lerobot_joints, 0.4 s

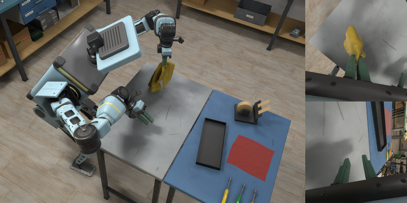R joints 147 41 -100 137 -127 88 9, 517 -141 898, 77 0 -64, 64 0 77, 30. L joints 154 37 -82 96 -64 110 -90, 486 180 1029, 1 -1 -100, 42 -91 1, 6. Torso joints 244. Base. Camera 757 -1000 2061, -17 64 -75, 94 32 6
{"right_j1.pos": 146.8, "right_j2.pos": 40.9, "right_j3.pos": -99.5, "right_j4.pos": 136.9, "right_j5.pos": -127.1, "right_j6.pos": 87.6, "right_j7.pos": 9.0, "right_grip.pos": 27, "left_j1.pos": 154.4, "left_j2.pos": 36.7, "left_j3.pos": -82.3, "left_j4.pos": 95.6, "left_j5.pos": -64.2, "left_j6.pos": 110.2, "left_j7.pos": -89.8, "left_grip.pos": 6, "t1.pos": 243.9, "forward.pos": 0.0, "left.pos": 0.0, "turn_left.pos": 0.0}

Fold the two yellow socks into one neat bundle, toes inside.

{"right_j1.pos": 146.8, "right_j2.pos": 40.9, "right_j3.pos": -99.5, "right_j4.pos": 136.9, "right_j5.pos": -127.0, "right_j6.pos": 87.6, "right_j7.pos": 8.9, "right_grip.pos": 27, "left_j1.pos": 157.1, "left_j2.pos": 33.6, "left_j3.pos": -79.7, "left_j4.pos": 89.1, "left_j5.pos": -62.9, "left_j6.pos": 115.2, "left_j7.pos": -114.4, "left_grip.pos": 7, "t1.pos": 243.8, "forward.pos": 0.0, "left.pos": -0.1, "turn_left.pos": 0.0}
